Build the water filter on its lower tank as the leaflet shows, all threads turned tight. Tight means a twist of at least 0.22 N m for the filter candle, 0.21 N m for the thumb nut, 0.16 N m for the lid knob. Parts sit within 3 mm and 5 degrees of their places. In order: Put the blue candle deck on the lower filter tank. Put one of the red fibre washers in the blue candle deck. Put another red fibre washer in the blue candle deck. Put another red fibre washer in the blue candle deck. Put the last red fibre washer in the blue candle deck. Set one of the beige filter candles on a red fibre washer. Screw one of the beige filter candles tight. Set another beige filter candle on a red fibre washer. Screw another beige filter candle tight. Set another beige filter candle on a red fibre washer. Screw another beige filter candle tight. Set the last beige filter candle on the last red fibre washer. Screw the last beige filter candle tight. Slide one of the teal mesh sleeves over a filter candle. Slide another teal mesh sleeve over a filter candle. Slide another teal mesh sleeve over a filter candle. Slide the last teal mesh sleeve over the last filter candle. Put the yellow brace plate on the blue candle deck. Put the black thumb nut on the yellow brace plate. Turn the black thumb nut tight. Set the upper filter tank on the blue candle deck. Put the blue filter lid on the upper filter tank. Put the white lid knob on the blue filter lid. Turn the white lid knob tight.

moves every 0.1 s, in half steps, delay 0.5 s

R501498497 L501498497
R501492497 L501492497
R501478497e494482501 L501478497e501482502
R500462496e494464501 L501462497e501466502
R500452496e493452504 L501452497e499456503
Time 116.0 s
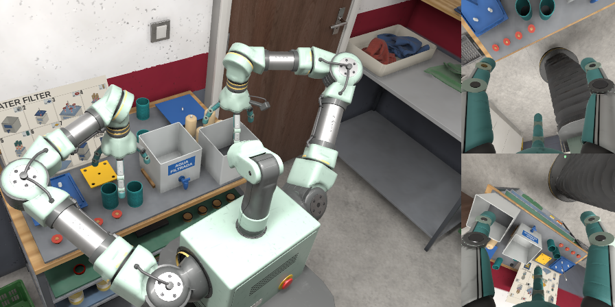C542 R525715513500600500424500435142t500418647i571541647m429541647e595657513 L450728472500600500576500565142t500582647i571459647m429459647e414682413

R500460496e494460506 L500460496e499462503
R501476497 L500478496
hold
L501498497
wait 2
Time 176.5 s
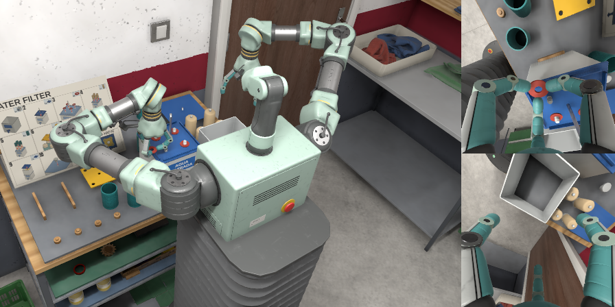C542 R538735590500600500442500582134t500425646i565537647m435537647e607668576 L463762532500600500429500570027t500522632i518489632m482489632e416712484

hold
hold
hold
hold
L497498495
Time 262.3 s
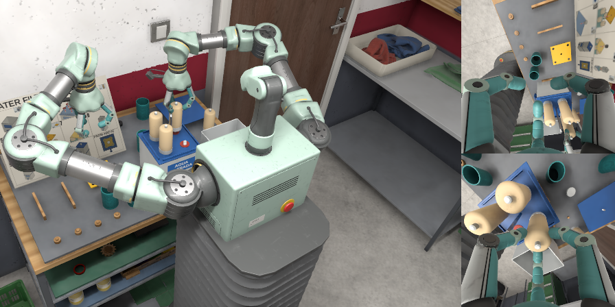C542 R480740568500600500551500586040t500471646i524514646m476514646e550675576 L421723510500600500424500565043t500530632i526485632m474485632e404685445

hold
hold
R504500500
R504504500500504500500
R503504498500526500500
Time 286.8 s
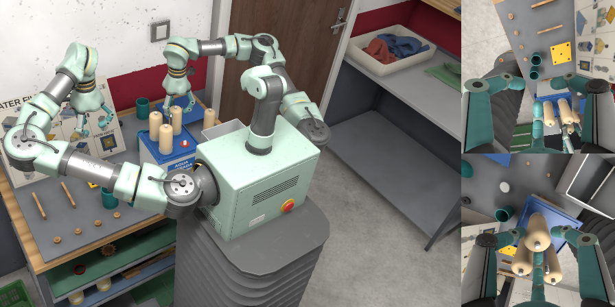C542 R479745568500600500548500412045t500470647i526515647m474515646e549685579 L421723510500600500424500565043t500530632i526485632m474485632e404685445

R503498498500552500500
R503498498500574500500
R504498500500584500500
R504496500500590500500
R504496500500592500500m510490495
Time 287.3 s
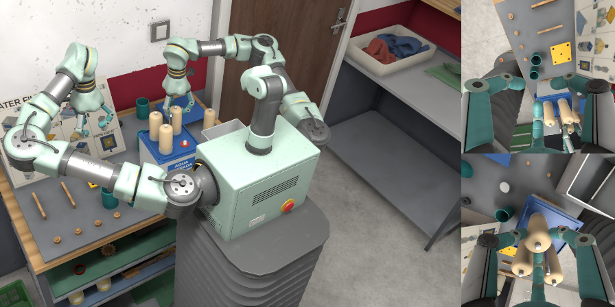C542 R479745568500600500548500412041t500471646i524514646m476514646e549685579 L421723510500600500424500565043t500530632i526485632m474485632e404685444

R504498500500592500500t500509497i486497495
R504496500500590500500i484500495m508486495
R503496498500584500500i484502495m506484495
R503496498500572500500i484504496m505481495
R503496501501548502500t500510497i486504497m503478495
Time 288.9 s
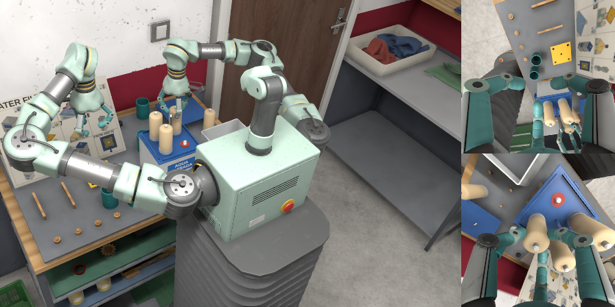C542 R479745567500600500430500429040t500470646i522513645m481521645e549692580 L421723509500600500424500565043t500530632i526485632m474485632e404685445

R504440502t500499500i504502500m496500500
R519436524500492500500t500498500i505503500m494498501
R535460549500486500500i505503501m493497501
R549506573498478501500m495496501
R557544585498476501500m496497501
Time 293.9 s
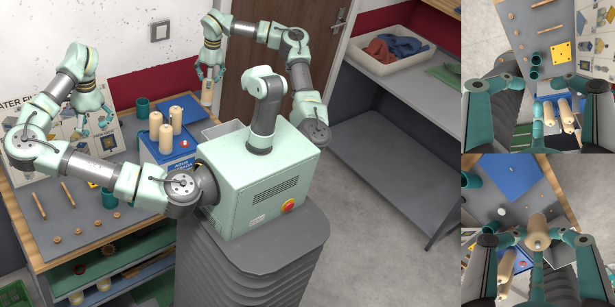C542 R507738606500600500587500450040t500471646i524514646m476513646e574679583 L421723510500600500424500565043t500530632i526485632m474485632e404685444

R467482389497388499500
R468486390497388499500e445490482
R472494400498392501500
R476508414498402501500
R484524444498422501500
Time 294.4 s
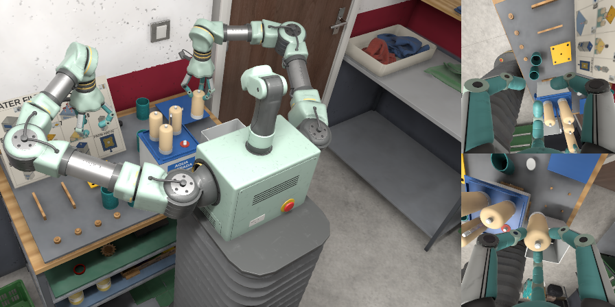C542 R499735581500600501594500535040t500471646i524514646m476513646e569673581 L421723510500600500424500565043t500530632i526485632m474485632e404685444

R494536471498442501500
R501530490500468500500
hold
hold
hold
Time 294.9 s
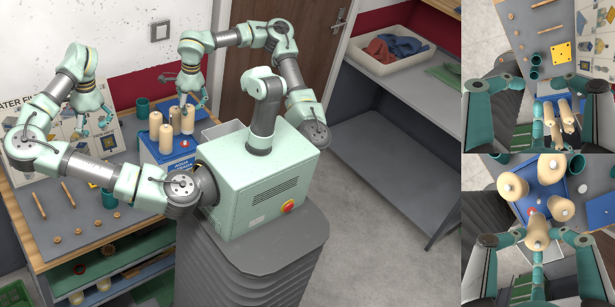C542 R490733555500600500527500596040t500471646i524514646m476513646e557670577 L421723509501600500424500565043t500530632i526485632m474485632e404685445

hold
R505502501
R506508506
R506514506
R504512502i486491493m515492493
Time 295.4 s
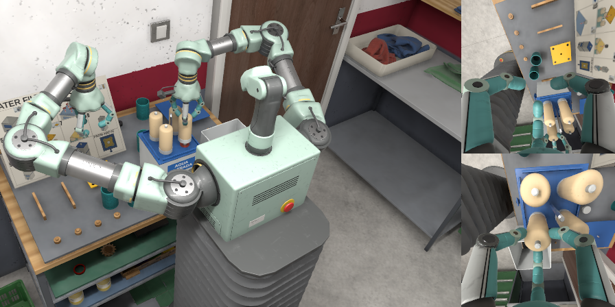C542 R489738552501600500500500600040t500471646i524514646m476513646e554672577 L421723510500600500424500565043t500530632i526485632m474485632e404685445

R504510500
R503508498
hold
hold
hold
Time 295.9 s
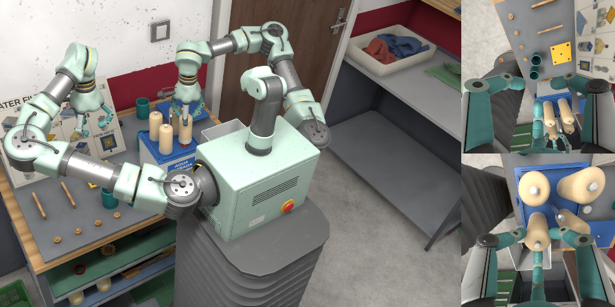C542 R489740552501600500501500600040t500471646i524514646m476513646e555673577 L421723510500600500424500565043t500530632i526485632m474485632e404685445

R504502500
R503504498501504502500
R503504498501526502500
R503500498500552500500
R502498499498582501500
R502498499500600500500
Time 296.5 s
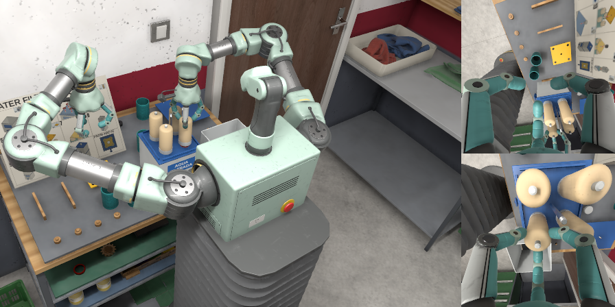C542 R489742552501600500501500600040t500471646i524514646m477513646e554675578 L421723510500600500424500565043t500530632i526485632m474485632e404685445

R502498499500608500500
R502498499500610500500
R502498499500610500500
R502498499500608500500
R502498499500594500500
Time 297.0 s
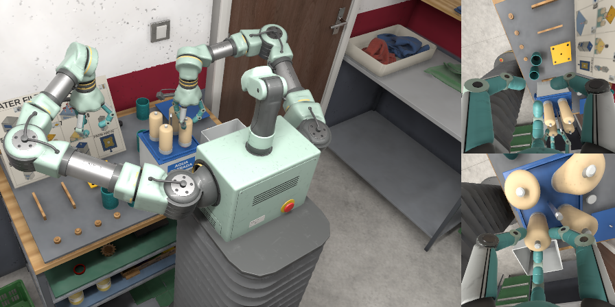C542 R490743552500600500528500596040t500471646i524514646m476514646e554676578 L421723510500600500424500565043t500530632i526485632m474485632e404685445

R502498499500574500500t500508498i489493496m511493496
R502498499501546502500t500503499i496498499m504498499
Rt500499500i501500500m499500500
Rt500498500i502501500m498501500
Rt500497500i502501500m497501500
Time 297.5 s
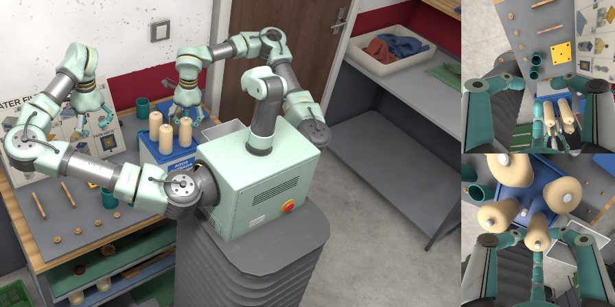C542 R490743552500600500590500543040t500471646i524514646m476514646e554679579 L421723510500600500424500565043t500530632i526485632m474485632e404685445

hold
R504498500500496500500t500499500
R504494500500470500500i501501500m498501500
R503490498500438500500t500499500i502501500m498501500
R503486498500408500500m498501500
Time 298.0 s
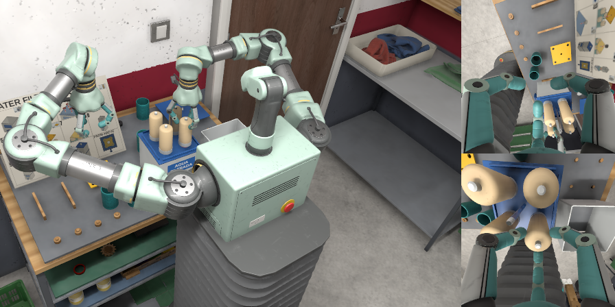C542 R489743552500600500600500510043t500470646i526515646m475515646e554681580 L421723510500600500424500565043t500530632i526485632m474485632e404685445

R503482498500388500500
R504480500500380500500t500499500
R504480500500376500500
R504484500500376500500t500499501i501501501
R503486498500374500500t500503501i497499501m503498501
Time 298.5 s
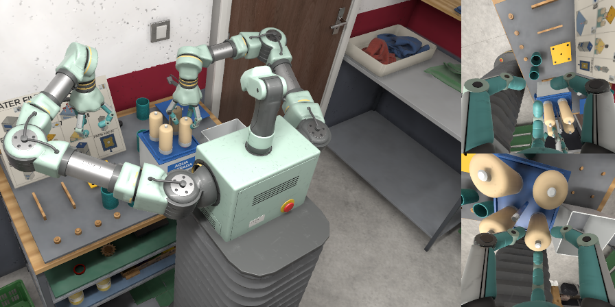C542 R489743552500600500595500533049t500467646i528516646m472516646e554680580 L421723510500600500424500565043t500530632i526485632m474485632e404685445

R502490499500374500500i496498500m504498500
R502494499500374500500t500505500i495497500m504498500
R502496499500376500500t500503499i497498499m503498499
R504498500500376500500t500507498i492495497m508495497
R504498500498376501500t500503499i497498499m503498499
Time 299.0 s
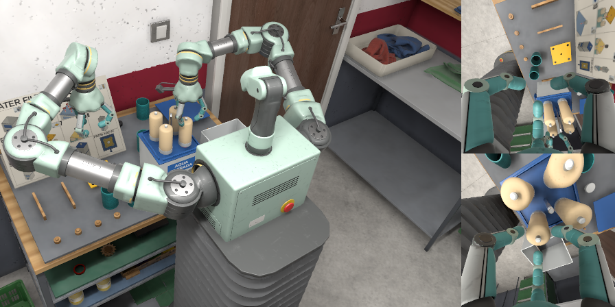C542 R490739552500600500539500592052t500466646i529517646m471517646e555674578 L421723510500600500424500565043t500530632i526485632m474485632e404685445

R504498500498378501500t500506498i492495497m508496497
R503496498500394500500t500498501i503502502m497502502
R502498499501414502500t500501502i500500502m500500502
R503504498500448500500t500501502i500500502m500500502
R504510500500476500500t500504501i497498501m503498501
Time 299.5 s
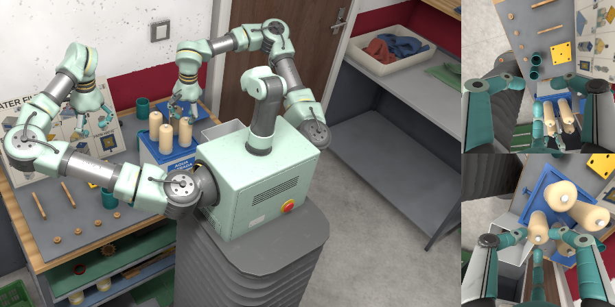C542 R489738552501600500438500579036t500473646i522513645m478513645e555670576 L421723510500600500424500565043t500530632i526485632m474485632e404685445

R504512500t500506500i496498500m504498500
R502510499500504500500t500502499i499499499m501499499
R503506498500534500500t500505498i494496497m506496497
R503506498500568500500t500506498i492496497m508496497
R504504500500602500500
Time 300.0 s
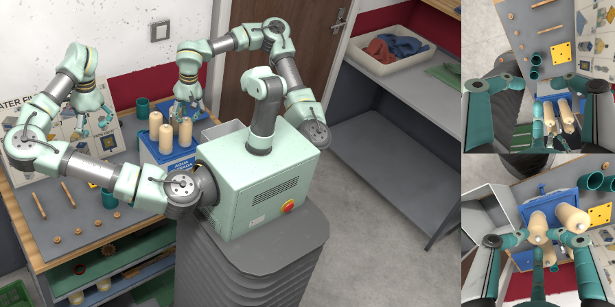C542 R489738552500600500403500524034t500475647i521512647m479512647e555669576 L421723510500600500424500565043t500530632i526485632m474485632e404685445

R504504500500620500500e496524509
R504504500500630500500t500504498
R504506500498634501500
R504506500497636499500
R504506500497636499500
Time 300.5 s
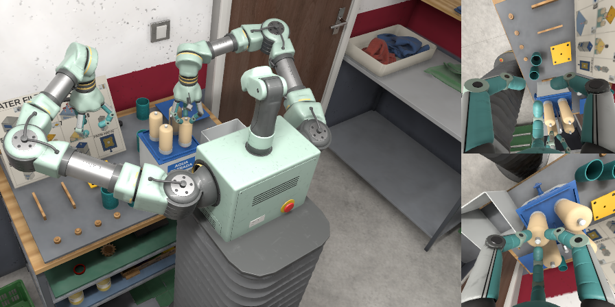C542 R489740552500600500411500545027t500480646i519509646m481511646e555670576 L421723509500600500424500565043t500530632i526485632m474485632e404685445

R503506498499636498500
R503506498500634500500
R505506497500634500500
R505506497500634500500
R503506498498636501500
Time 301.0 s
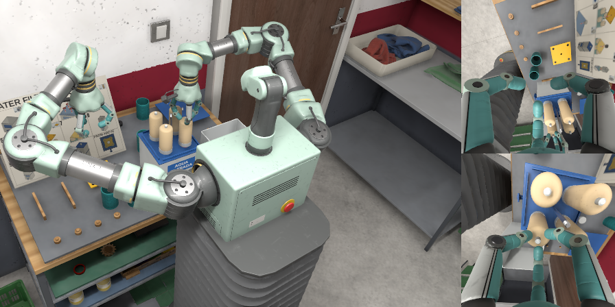C542 R489740552499600500479500598026t500481646i520509647m481512646e555674578 L421723510500600500424500565043t500530632i526485632m474485632e404685445

R503506498498636501500
R503506498498636501500
R503506498499634498500
R503506498499634498500
R503506498500634500500
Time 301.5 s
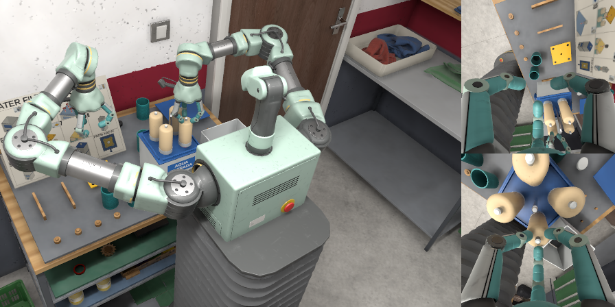C542 R489740552500600501580500561026t500481645i520509647m481511646e554677579 L421723510500600500424500565043t500530632i526485632m474485632e404685445

R503506498500636500500e495536508
R503506498498636501500
R502506499498636501500
R503506501500634500500
R503506501500634500500
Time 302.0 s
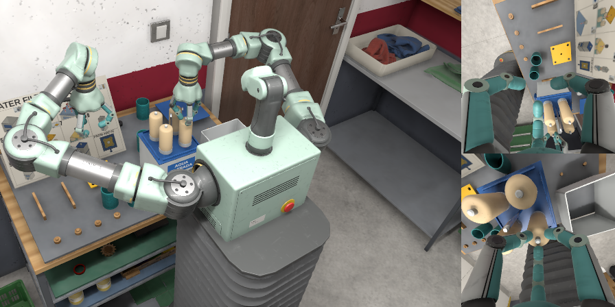C542 R490740552500600500596500473025t500482645i520509647m482511646e554681580 L421723510500600500424500565043t500530632i526485632m474485632e404685445

R503506501500636500500
R504506500500636500500
R504506500500636500500e490544504
R504506500500634500500
R504506500499630498500
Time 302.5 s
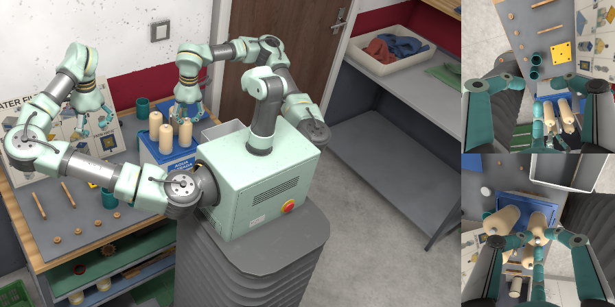C542 R489740552500600500516500401025t500481645i520509647m482511646e553687581 L421723509500600500424500565043t500530632i526485632m474485632e404685445

R504506500499616498500
R504506500499596498500
R504506500500560500500
hold
hold
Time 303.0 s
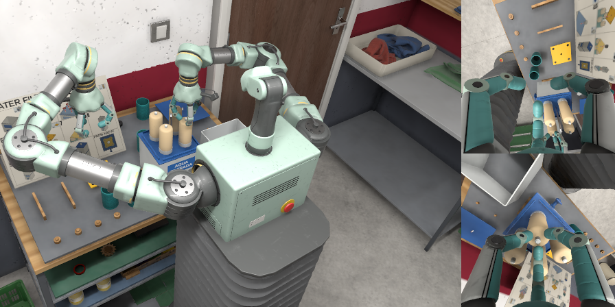C542 R489740552500600500431500428025t500481645i520509646m482511646e552694582 L421723509501600500424500565043t500530632i526485632m474485632e404685445

hold
R504496500
R504488500499498498500t500499500i495500498m504497498
R504488500500470500500t500494501i501503499m498501499
R504490500500434500500t500490502i508505501m492504501
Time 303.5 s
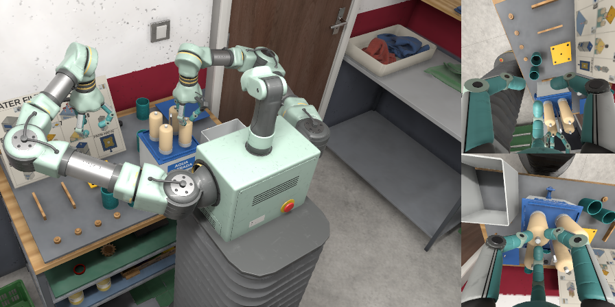C542 R489740552500600500402500482025t500482645i519509646m482511646e551699582 L421723509500600500424500565043t500530632i526485632m474485632e404685445

R504494500500400500500i509505502
R503496498500382500500
R502498499500372500500t500498500
R502498499500368500500
R503498501500368500500
R504496500498368501500
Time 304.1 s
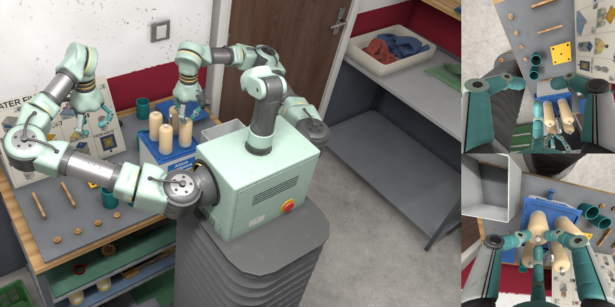C542 R489739552500600500406500466028t500477646i518511645m481511645e551696582 L421723510501600500424500565043t500530632i526485632m474485632e404685445

R504498500498368501500e506482499
R503498498501368502500
R502498499501368502500
R503496498501368502500
R503498498500366500500
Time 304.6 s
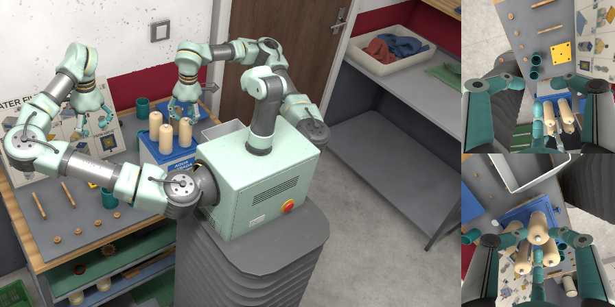C542 R489739552501600500475500403039t500472647i524514647m476514646e553689581 L421723510500600500424500565043t500530632i526485632m474485632e404685445

R504498500500366500500
R504498500500368500500
R503496501500368500500
R503498501500368500500
R502498499500368500500
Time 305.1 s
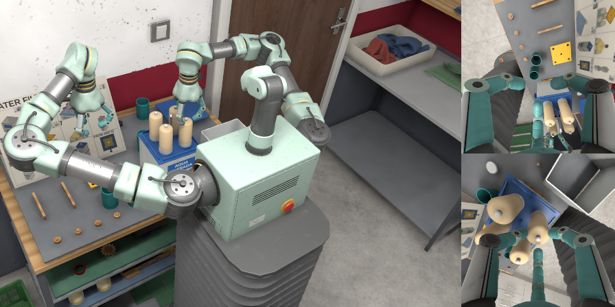C542 R489739552500600500570500428039t500472647i524514647m476514646e554683580 L421723510500600500424500565043t500530632i526485632m474485632e404685445

R503498498498368501500
R503498498498368501500
R504498500500366500500
R504498500501366502500
R503496498501366502500
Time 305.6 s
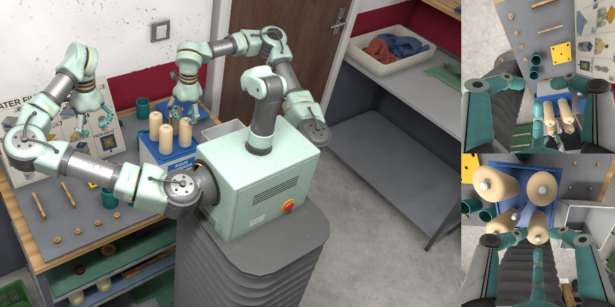C542 R489739552500600500597500523039t500472647i524514647m476514646e554678579 L421723510500600500424500565043t500530632i526485632m474485632e404685445

R503496498500368500500
R502498499500368500500
R503498501500368500500
R503498501500368500500
R504498500500372500500
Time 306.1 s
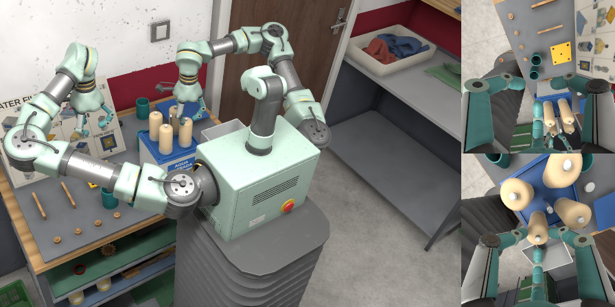C542 R489739552500600500530500595039t500472647i524514647m476514646e555674578 L421723510500600500424500565043t500530632i526485632m474485632e404685445

R503498498500386500500
R503498498500408500500t500504500i496498500m503498500
R503502498500442500500t500505500i495497500m504498500
R504506500t500505500m504498500
R504510500t500505500i495497500m504498500
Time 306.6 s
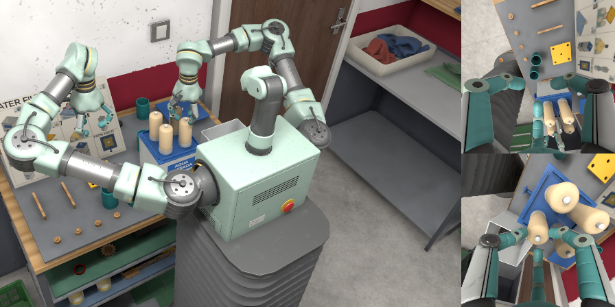C542 R489739552500600500434500575039t500472647i524514647m476514646e555670576 L421723510500600500424500565043t500530632i526485632m474485632e404685445

R503510501500506500500t500504500m504498500
R502506499500534500500t500503499i495497498m504498499
R503506501500568500500t500504498i492496497m507496497
R504506500500600500500e498522508
R504504500500620500500t500504498
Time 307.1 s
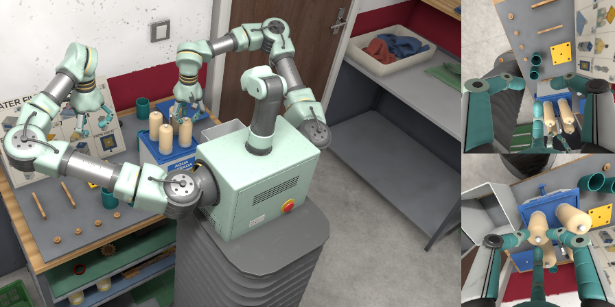C542 R489739552500600500403500523032t500476647i521512647m479512646e555669576 L421723510500600500424500565043t500530632i526485632m474485632e404685445

R504504500499632498500
R504504500499634498500
R506504499499636498500
R506504499500634500500
R505504497500636500500
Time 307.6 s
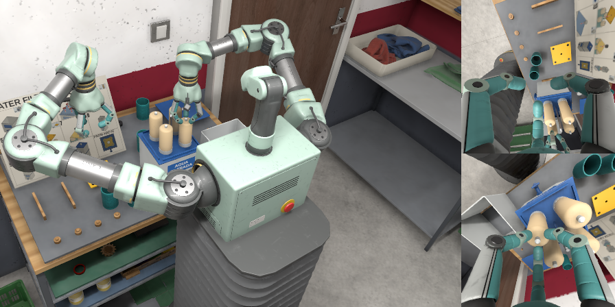C542 R489740552500600500415500552026t500480646i519509647m481511646e555671577 L421723509500600500424500565043t500530632i526485632m474485632e404685445

R505504497500634500500
R505506497500636500500
R505506497498634501500
R503504498498636501500
R503504498497634499500e496534509
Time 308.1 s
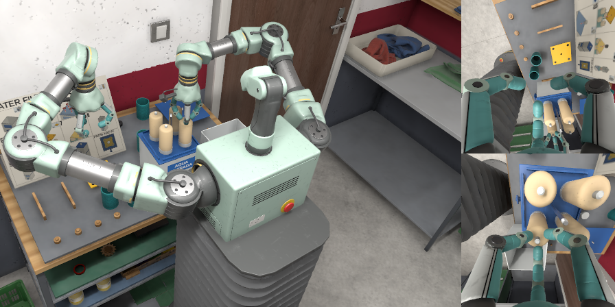C542 R489740552500600500499500600024t500482645i519509647m481511646e555674578 L421723510500600500424500565043t500530632i526485632m474485632e404685445

R503506498499636498500
R503506498499636498500
R503506498500636500500
R503506498500634500500
R502506499500634500500
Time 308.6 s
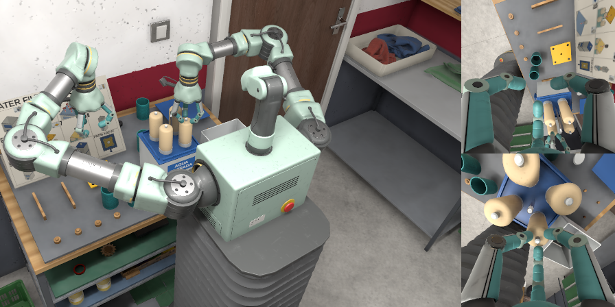C542 R489740552500600500580500561024t500482645i519508647m482511646e555678579 L421723510500600500424500565043t500530632i526485632m474485632e404685445

R502506499498634501500
R502504499500636500500
R502506499500636500500e494538506
R502506499500636500500
R503506501500634500500
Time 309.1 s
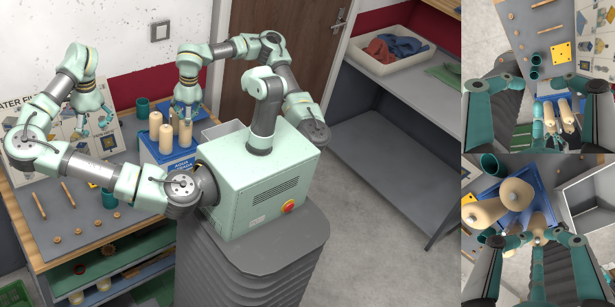C542 R490740552500600500588500453024t500482645i519508647m481511646e554683580 L421723509500600500424500565043t500530632i526485632m474485632e404685445

R503506501500634500500
R503506501500634500500
R503506501500636500500
R503506501500632500500e492546502
R504506502500616500500
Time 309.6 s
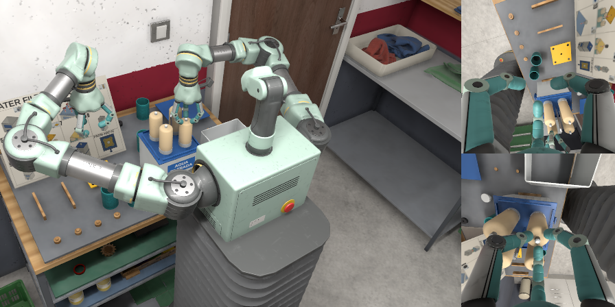C542 R490741552500600500516500401024t500482645i519508646m482511646e553689581 L421723509500600500424500565043t500530632i526485632m474485632e404685445

R505506501500594500500
R505504501500560500500
R504504500500530500500
hold
hold
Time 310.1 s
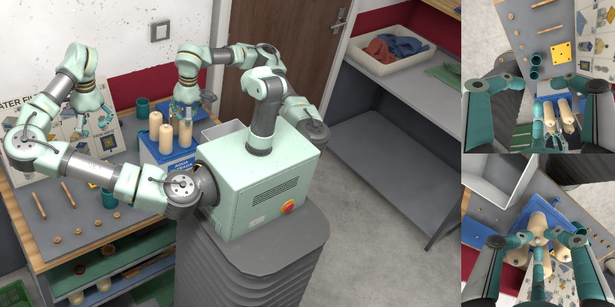C542 R489741552500600500418500443024t500482645i519508646m482511646e551696582 L421723509500600500424500565043t500530632i526485632m474485632e404685445

hold
R504496500t500501500i493498497
R504488500500496500500t500499500i496500498m503498498
R505488501500468500500t500493502i502503500m498501500
R504492500500434500500t500490502i509506502m492505502
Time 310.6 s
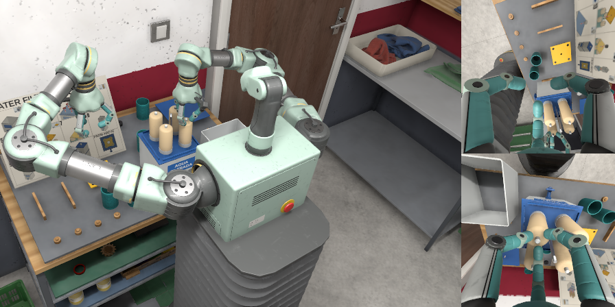C542 R489741552500600500401500483024t500482645i519508646m482511646e550700582 L421723510500600500424500565043t500530632i526485632m474485632e404685445

R504496500500400500500
R503496498500382500500t500495500
R503496498500372500500t500498500
R502496499500368500500
R502498499500368500500m499500500
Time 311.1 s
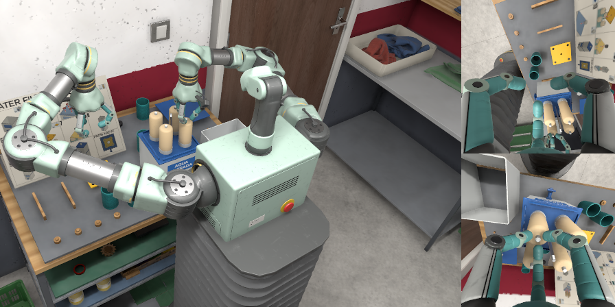C542 R489740552500600500403500478021t500481645i515509645m484509645e550699582 L421723510501600500424500565043t500530632i526485632m474485632e404685445

R503498501500368500500
R504498500500368500500
R504496500499368503500e506482499
R503498498498368501500
R503498498500368500500
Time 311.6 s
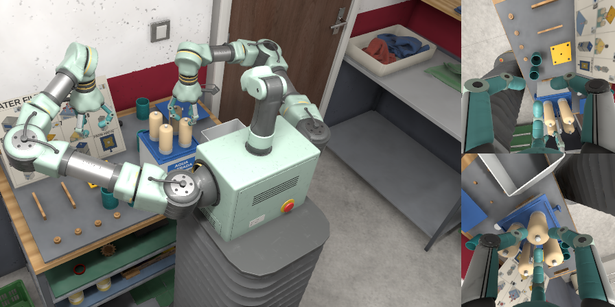C542 R489739552500600500465500406039t500472647i524514647m477514647e552691581 L421723510500600500424500565043t500530632i526485632m474485632e404685445

R504498500500368500500
R503498498500368500500
R503496498498366501500
R502498499501366502500
R503498501501368502500
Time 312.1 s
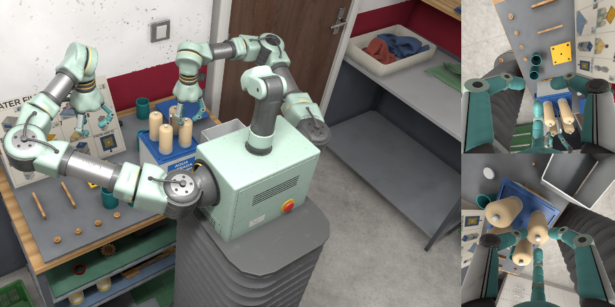C542 R489739552500600500562500422040t500472647i524514647m476514647e553685581 L421723510500600500424500565043t500530632i526485632m474485632e404685445

R504498500500368500500
R504498500500368500500
R503498498498368501500
R502498499500368500500
R504496500500368500500
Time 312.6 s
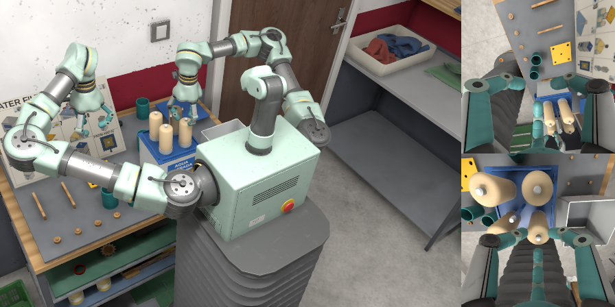C542 R489739552500600500599500513040t500472647i524514647m476514647e554679579 L421723510500600500424500565043t500530632i526485632m474485632e404685445

R503498501500366500500
R504496500498366501500
R503498498500368500500
R503498498500368500500
R503498498500368500500
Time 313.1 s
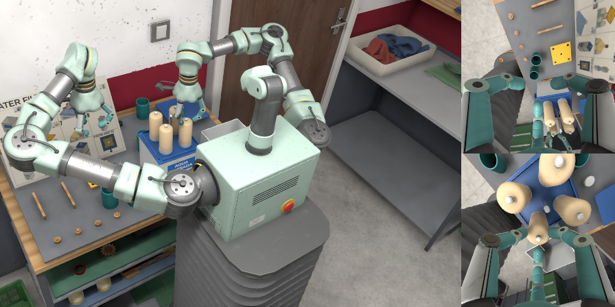C542 R489739552500600500540500592040t500472647i524514647m476514647e555675578 L421723510500600500424500565043t500530632i526485632m474485632e404685445

R503498501500372500500
R503498501500386500500
R502498499500408500500t500504500i496498500m504498500
R503502498500442500500t500505500i495497500m505497500
R503506498t500505500
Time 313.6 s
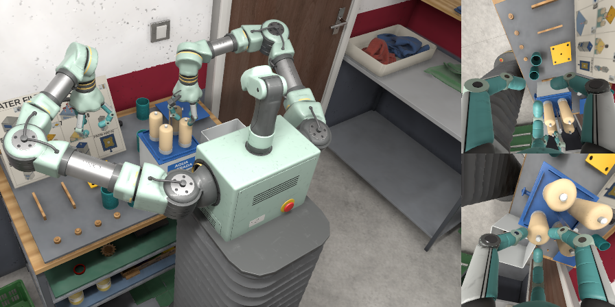C542 R490739552500600500442500581040t500472647i524514647m476514647e555671577 L421723510500600500424500565043t500530632i526485632m474485632e404685445

R504510500t500505500i495497500m505497500
R504510500498504501500t500501500i498499499m502499499
R504506500498534501500t500505498i492496497m508496497
R504506500500568500500t500505498e497520507
R504504500500602500500i492496497
